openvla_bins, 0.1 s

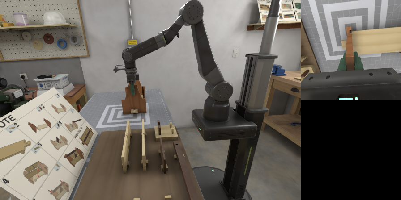R -107 -46 946, 5 93 38, -6 -37 93, 15. Base. Camera 453, -5 -92 -38

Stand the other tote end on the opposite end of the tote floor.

128 128 128 128 128 128 99 128 128 128
